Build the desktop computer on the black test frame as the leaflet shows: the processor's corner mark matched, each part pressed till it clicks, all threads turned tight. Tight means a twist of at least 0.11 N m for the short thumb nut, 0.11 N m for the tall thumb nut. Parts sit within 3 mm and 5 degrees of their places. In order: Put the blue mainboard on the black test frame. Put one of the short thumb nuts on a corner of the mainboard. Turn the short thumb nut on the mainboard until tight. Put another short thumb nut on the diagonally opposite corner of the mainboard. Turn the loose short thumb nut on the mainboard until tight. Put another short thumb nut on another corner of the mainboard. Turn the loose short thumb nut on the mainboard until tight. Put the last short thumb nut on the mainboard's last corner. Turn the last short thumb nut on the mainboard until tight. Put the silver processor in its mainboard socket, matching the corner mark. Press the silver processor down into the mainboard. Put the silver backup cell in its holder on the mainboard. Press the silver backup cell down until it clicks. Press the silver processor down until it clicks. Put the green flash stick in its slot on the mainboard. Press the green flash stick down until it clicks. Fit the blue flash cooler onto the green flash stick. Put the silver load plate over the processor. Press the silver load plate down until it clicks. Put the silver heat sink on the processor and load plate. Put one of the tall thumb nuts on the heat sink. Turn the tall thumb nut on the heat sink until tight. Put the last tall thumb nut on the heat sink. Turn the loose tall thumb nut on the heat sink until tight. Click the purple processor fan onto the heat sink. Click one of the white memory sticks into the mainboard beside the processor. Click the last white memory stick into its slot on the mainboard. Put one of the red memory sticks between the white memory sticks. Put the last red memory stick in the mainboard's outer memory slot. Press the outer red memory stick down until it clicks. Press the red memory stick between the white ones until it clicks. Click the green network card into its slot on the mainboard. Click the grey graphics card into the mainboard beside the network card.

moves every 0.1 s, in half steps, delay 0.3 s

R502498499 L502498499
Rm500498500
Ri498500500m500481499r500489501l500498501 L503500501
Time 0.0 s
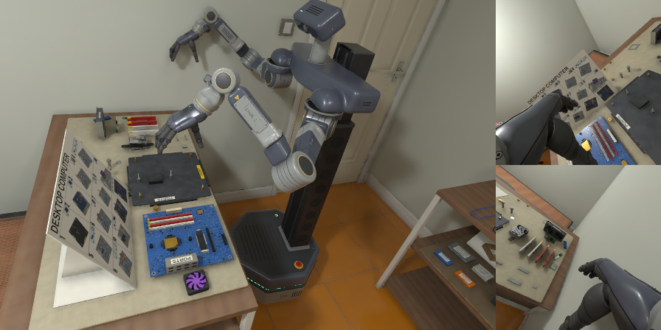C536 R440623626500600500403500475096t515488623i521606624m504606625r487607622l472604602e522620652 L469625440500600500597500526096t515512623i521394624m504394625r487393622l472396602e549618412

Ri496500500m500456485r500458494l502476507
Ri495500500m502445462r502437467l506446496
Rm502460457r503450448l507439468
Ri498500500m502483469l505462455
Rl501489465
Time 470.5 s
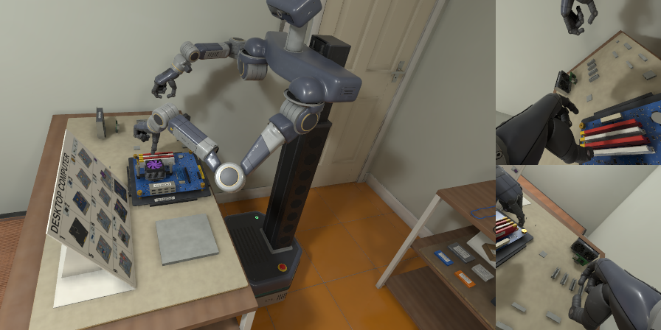C536 R427653573500600500406500466009t517530607i518565608m507543574r490541566l479539559e502606643 L427670502485599500571511431036t515490625i516421625m506456574r490460566l478461559e509651439

L512494504506436494500i499491500e483498529
L511494503505438492500
L509494504505438492500
L509494504505436492500
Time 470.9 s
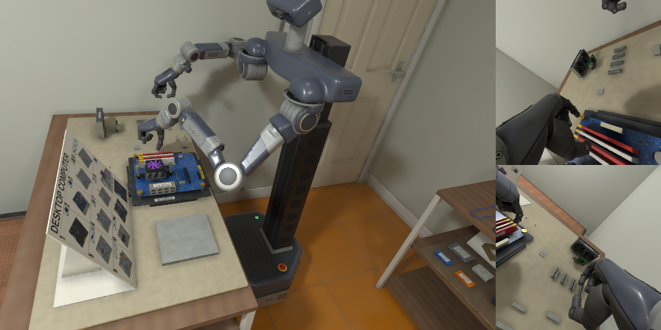C536 R427653573500600500406500466009t517530607i518565608m507543574r490541566l479539559e502606643 L430669503491600498596508472036t515488625i516417626m506457574r490460566l478461560e507653445

L511506503503444493500
L511526503502460496500
L507534500502478496500
L503530498502492499500
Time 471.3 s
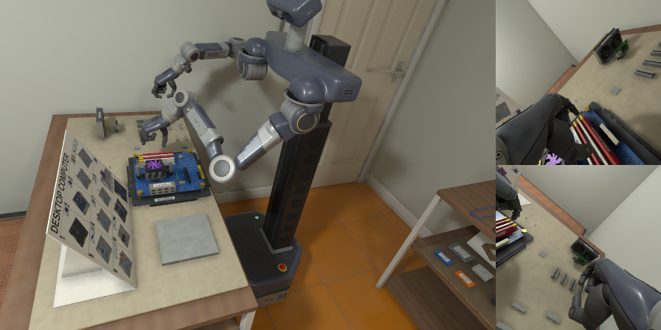C536 R427653573500600500406500466009t517530607i518565608m507543574r490541566l479539559e502606643 L431668504498600499598502519039t515490625i515416625m506456574r490460567l478461560e503651454

L502518499500498500500
hold
L503500501
hold
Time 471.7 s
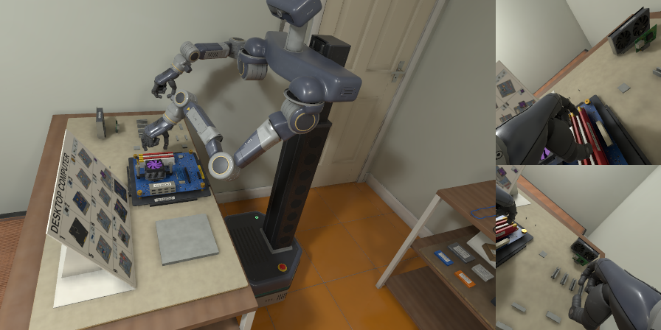C536 R427653573500600500406500466009t517530607i518565608m507543574r490541566l479539559e502605643 L432675504500600500594500534039t515490625i515416625m506456574r490460567l478461560e504654457

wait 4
L501504497
L501508497
L503514498
L504520500e506504494
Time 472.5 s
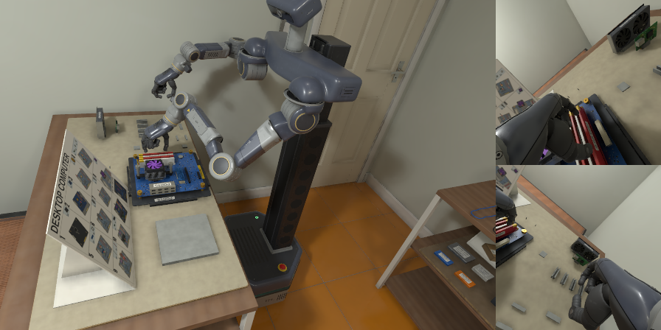C536 R427653573500600500406500466009t517530607i518565608m507543574r490541566l479539559e502605643 L432676505500600500594500534039t515490625i515416625m506456574r490460567l478461560e504654457

L504526500
L506536499
L508542498
L508546498
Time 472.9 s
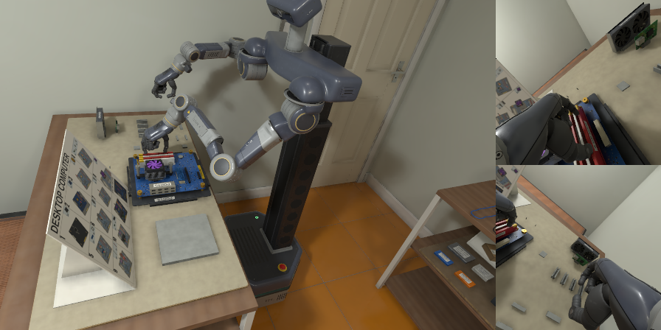C536 R427653573500600500406500466009t517530607i518565608m507543574r490541566l479539559e502605643 L432677505499600500594501534039t515491625i515416625m506456574r490460567l478461560e505654456

hold
hold
L506538499i501500501
L506528499t501501501
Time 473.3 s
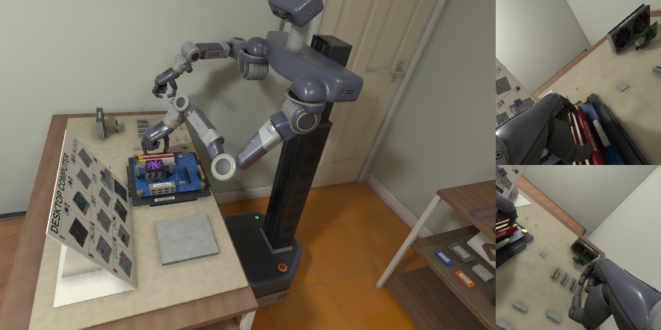C536 R427653573500600500406500465009t517530607i518565608m507543574r490541566l479539559e502606643 L432678505499600501594500534039t515490624i514416625m506456574r490460567l478461560e505654456

L504514500i502500501
L503498498
L503490498
L503484501t500499500i500501500
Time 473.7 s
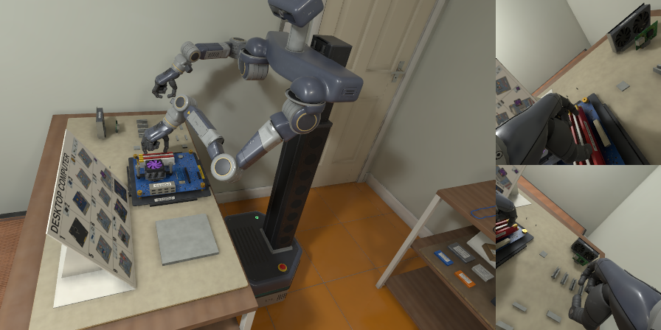C536 R427653573500600500406500466009t517530607i518565608m507543574r490541566l479539559e502606643 L432677504499600501594500534039t515490624i514416625m506456574r490460567l478461560e505654456

L504484500t500487499i500514499m500500498r500500498l501500498
L504492500t500500499i499500500m499500500r500500499l501500500
Lm500500501
Lt500506500m500500501r500500501
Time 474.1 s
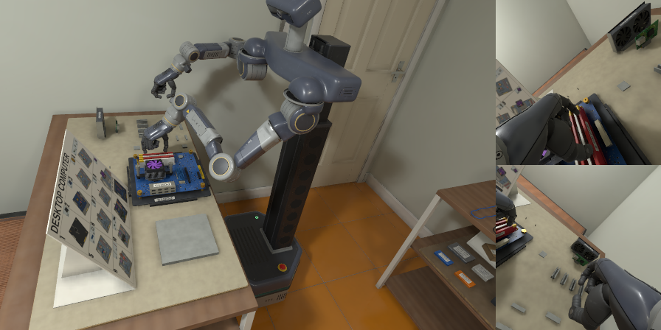C536 R427653573500600500406500466009t517530607i518565608m507543574r490541566l479539559e502605643 L432676504500600500594500534038t515490625i516417626m506456574r490460566l478461560e504653456

hold
hold
hold
L502506499
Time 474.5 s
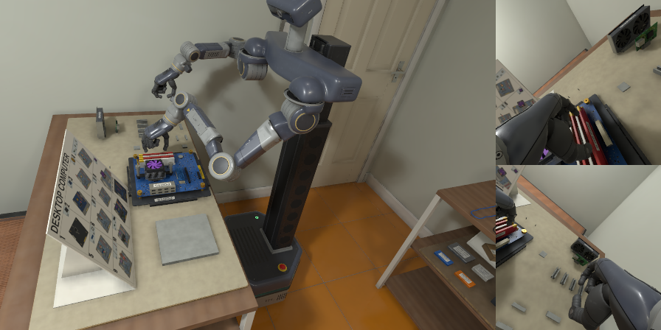C536 R427653573500600500406500466009t517530607i518565608m507543574r490541566l479539559e502605643 L432675504500600500594500534039t515490624i515416626m506456574r490460566l479461560e504653456

L502512499
L504520500
L504524500
L504530500
L507542500
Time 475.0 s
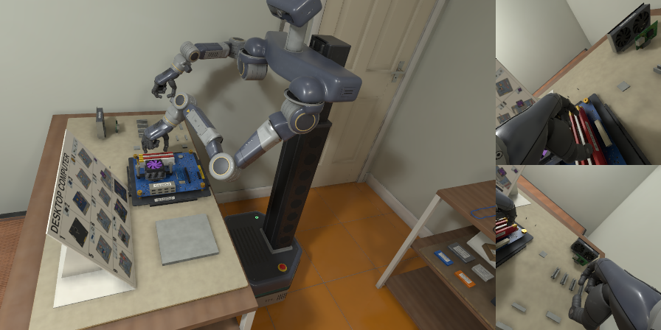C536 R427653573500600500406500466009t517530607i518565608m507543574r490541566l479539559e502605643 L432677504500600500594500534039t515491624i515416626m506456574r490460566l479461560e505654456

L507550500i501499499
L507554500
L507556500i501499500
L507554500
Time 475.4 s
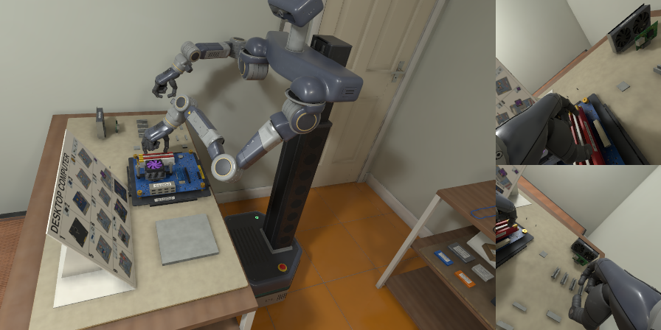C536 R428652573500600500406500465009t517530607i518565608m507543574r490541566l479539559e502605643 L432678505498600501594501534039t514491624i514416626m506456574r490460566l479461560e505655456

L507546500t501499502i502499501
L506536499e509508495
L503518498e501502495
L503500498t501500501e498498497
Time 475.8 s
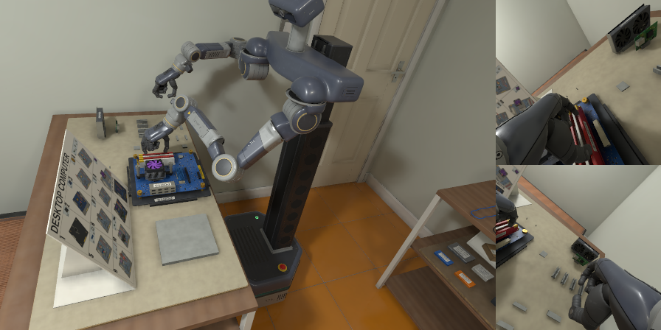C536 R428653573500600500406500465009t517530607i518565608m507543574r490541566l479539559e502606643 L432678505499600501594500534039t514491624i514416625m506456574r490460566l479461560e505655457

L503490501
L503484501i501499501
L504484500t500500499i499500500
Li499501500
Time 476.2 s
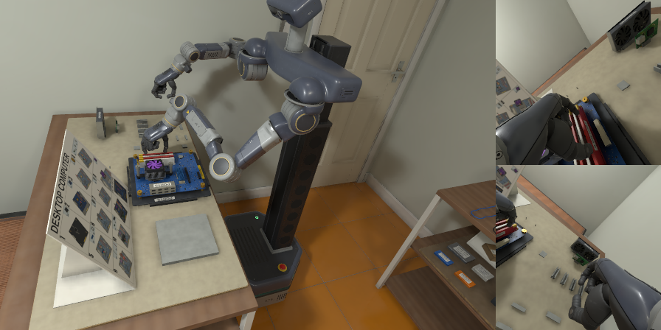C536 R426653573500600500406500466009t517530607i518565608m507543574r490541566l479539559e502606643 L432677504501600500594499534039t515490625i516415625m506456574r490460566l479461560e504654456

L503498498
hold
hold
hold
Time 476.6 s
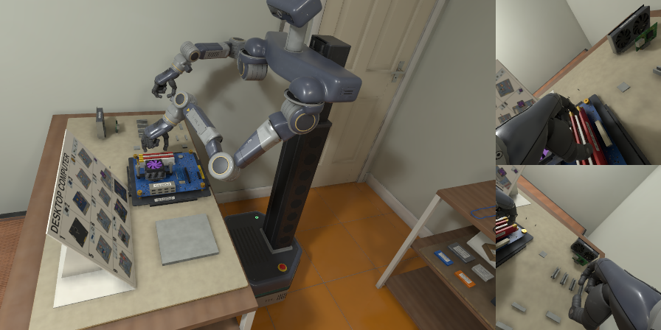C536 R427653573500600500406500466009t517530607i518565608m507543574r490541566l479539559e502605643 L432675504500600500594500534039t516490624i515415626m506456574r490460566l479461560e503653456

hold
L505500492
L507502484
L511504475
L513506471
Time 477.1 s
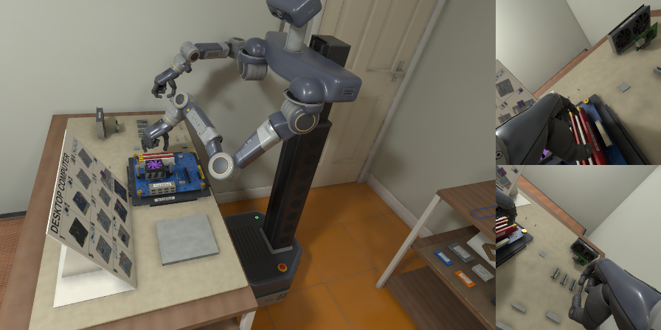C536 R427653573500600500406500466009t517530607i518565608m507543574r490541566l479539559e502606643 L432675504500600500594500534039t516490624i515416626m506456574r490460566l479461560e504653456

L512512477
L509518488
L505524497
L506534499t499500500
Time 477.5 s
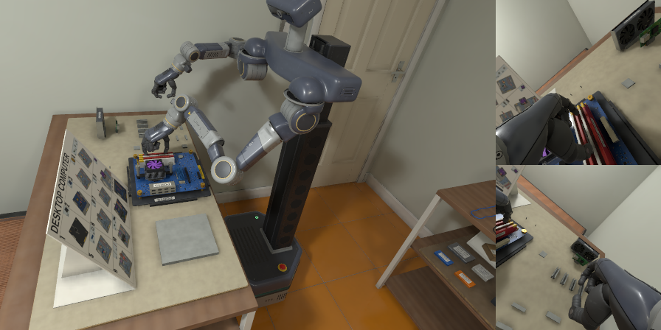C536 R427653573500600500406500466009t517530607i518565608m507543574r490541566l479539559e502606643 L434676499500600500594500534039t516490624i515416626m506456574r490460566l479461560e508656453

L506542499
L505546497
L508546498t499500501
hold
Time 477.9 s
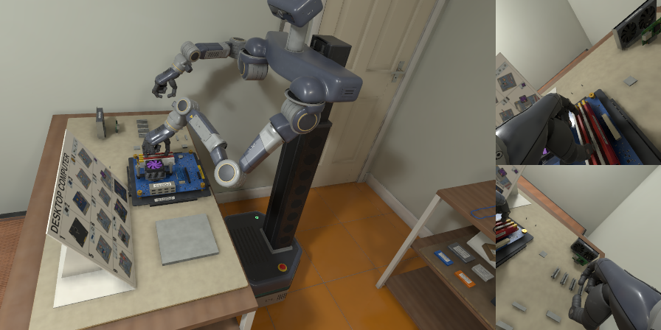C536 R427653574500600500406500466009t517530607i518565608m507543574r490541566l479539559e502606643 L435678499499600501594501534039t516491624i515416625m506456574r490460566l479461560e509657452

L506540499
L505530497
L504514495t499500501
L504498495
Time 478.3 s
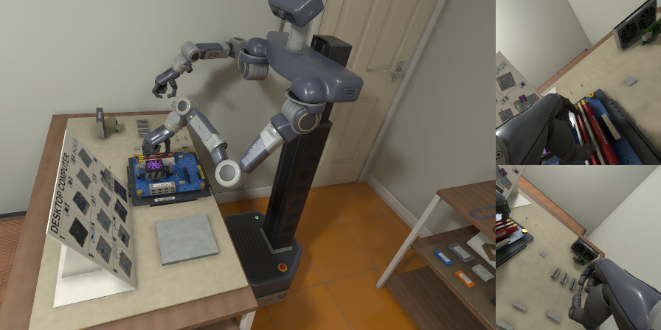C536 R427653573500600500406500466009t517530607i518565608m507543574r490541566l479539559e502606643 L435678499499600501594501534039t515491624i515416625m506456574r490460566l479461560e508657453

L502490496t498500501e492492495
L503484498t499500500e492490495
L504486500e496492498
Lt501500499
